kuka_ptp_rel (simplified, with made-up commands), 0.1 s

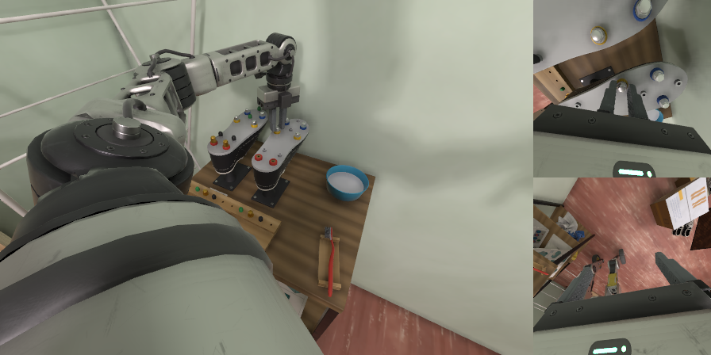R joints -27 136 23 117 -57 63 -140, 379 -270 263, 0 0 -100, 0 -100 0, 110. L joints 65 74 -59 70 -98 93 -101, 427 554 178, 0 0 -100, 100 -9 0, 20. Torso joints 472. Base. Head 58 44. Camera 84 69 529, 38 61 -70, 85 -53 0

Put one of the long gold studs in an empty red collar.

L: PTP_REL {A1 0.35, A2 0.04, A3 0.13, A4 0.08, A5 -0.06, A6 0.48, A7 0.03}
L: GRIP(28.9)
